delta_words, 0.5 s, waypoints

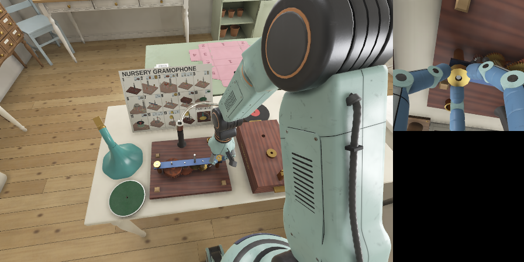R 90 667 352, 0 100 0, -98 0 18, 20, tips 0 -19 145, 16 10 145, -16 7 145. Base. Head -8 54. Camera 759, 0 81 59, 100 0 0

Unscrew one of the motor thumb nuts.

R left 1 near 2 ccw 67 close 15t500513494i483486489m522495489 E499500
